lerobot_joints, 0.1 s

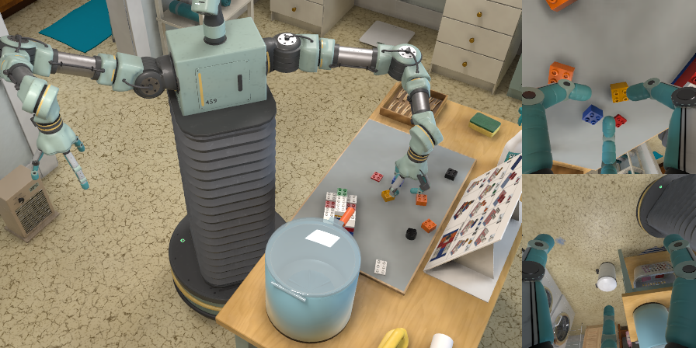R joints 7 114 8 109 -102 118 71, 320 -477 340, 0 0 -100, 0 100 0, 142, tips 0 -82 147, 71 41 147, -71 41 147. L joints 85 73 -95 90 -114 97 -77, 436 477 76, -5 -11 -99, 44 -89 8, 48, tips 0 32 132, 28 -16 133, -27 -16 132. Torso joints 404. Base. Camera 1474 -262 1426, -66 18 -73, 28 96 -1
{"right_j1.pos": 7.3, "right_j2.pos": 114.0, "right_j3.pos": 7.9, "right_j4.pos": 108.8, "right_j5.pos": -102.0, "right_j6.pos": 118.2, "right_j7.pos": 70.6, "right_grip.pos": 100, "right_thumb_x.pos": 0.0, "right_thumb_y.pos": -81.8, "right_thumb_z.pos": 146.7, "right_index_x.pos": 70.7, "right_index_y.pos": 40.7, "right_index_z.pos": 146.7, "right_middle_x.pos": -70.7, "right_middle_y.pos": 40.7, "right_middle_z.pos": 146.7, "left_j1.pos": 84.5, "left_j2.pos": 72.8, "left_j3.pos": -95.2, "left_j4.pos": 89.9, "left_j5.pos": -113.8, "left_j6.pos": 96.5, "left_j7.pos": -77.0, "left_grip.pos": 33, "left_thumb_x.pos": 0.0, "left_thumb_y.pos": 31.9, "left_thumb_z.pos": 132.2, "left_index_x.pos": 27.5, "left_index_y.pos": -16.1, "left_index_z.pos": 132.6, "left_middle_x.pos": -27.2, "left_middle_y.pos": -15.8, "left_middle_z.pos": 132.5, "t1.pos": 404.3, "forward.pos": 0.0, "left.pos": 0.0, "turn_left.pos": 0.0}

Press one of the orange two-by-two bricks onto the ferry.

{"right_j1.pos": 7.2, "right_j2.pos": 114.1, "right_j3.pos": 7.9, "right_j4.pos": 108.7, "right_j5.pos": -102.0, "right_j6.pos": 118.2, "right_j7.pos": 70.6, "right_grip.pos": 100, "right_thumb_x.pos": 0.0, "right_thumb_y.pos": -81.8, "right_thumb_z.pos": 146.7, "right_index_x.pos": 70.7, "right_index_y.pos": 40.7, "right_index_z.pos": 146.8, "right_middle_x.pos": -70.7, "right_middle_y.pos": 40.7, "right_middle_z.pos": 146.8, "left_j1.pos": 85.3, "left_j2.pos": 69.9, "left_j3.pos": -98.4, "left_j4.pos": 72.6, "left_j5.pos": -108.7, "left_j6.pos": 97.0, "left_j7.pos": -86.2, "left_grip.pos": 33, "left_thumb_x.pos": 0.0, "left_thumb_y.pos": 32.6, "left_thumb_z.pos": 132.9, "left_index_x.pos": 27.8, "left_index_y.pos": -16.2, "left_index_z.pos": 132.7, "left_middle_x.pos": -27.5, "left_middle_y.pos": -15.9, "left_middle_z.pos": 132.5, "t1.pos": 403.7, "forward.pos": 0.0, "left.pos": -0.1, "turn_left.pos": 0.0}
